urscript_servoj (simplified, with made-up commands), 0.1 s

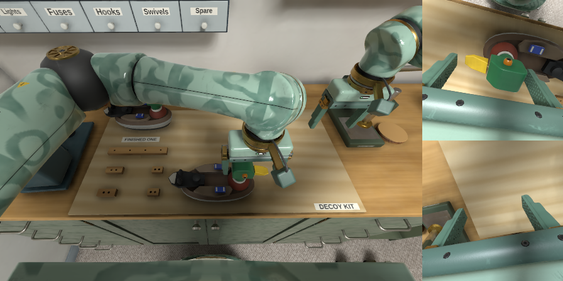R joints 109 62 -106 110 -117 102 -165, 444 -316 158, 0 -1 -100, -1 100 -1, 90. L joints 92 -2 -91 102 119 -106 -42, 326 -93 130, 1 -4 -100, -1 100 -4, 108. Torso joints 363. Base. Head 0 54. Camera 131 0 510, 59 0 -81, 0 -100 0
right: servoj([1.9009, 1.0813, -1.8442, 1.9167, -2.0500, 1.7725, -2.8840])
right: rq_move(48)
left: servoj([1.6054, -0.0364, -1.5912, 1.7826, 2.0719, -1.8555, -0.7261])
left: rq_move(5)
set_torso([0.363])
set_base([0.000, 0.000, 0.0000])
set_head([0.0006, 0.9411])

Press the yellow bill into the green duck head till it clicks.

left: servoj([1.5878, -0.0346, -1.6000, 1.7813, 2.0482, -1.8472, -0.7313])
set_base([0.000, 0.000, -0.0001])
set_head([0.0026, 0.9419])
